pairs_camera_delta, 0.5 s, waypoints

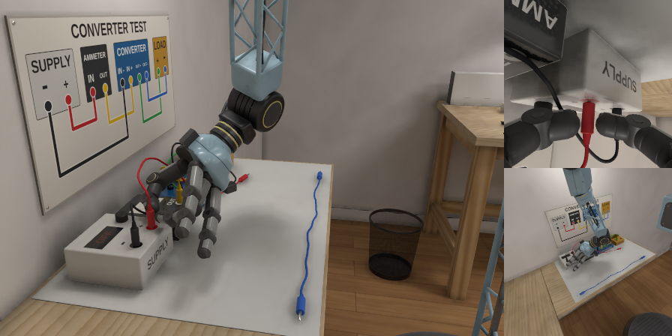R -169 83 721, -64 73 -26, 62 29 -73, 14, tips 0 -20 158, 30 121 160, 0 17 160, -30 121 160. Camera 408, 0 -94 -35

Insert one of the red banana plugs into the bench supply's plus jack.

position x=-4 y=+0 z=-4 grip=+1 thumb thumb_x=+0 thumb_y=-1 thumb_z=+0 index index_x=+0 index_y=+3 index_z=-3 middle middle_x=+0 middle_y=+1 middle_z=+0 ring ring_x=+0 ring_y=+3 ring_z=-3
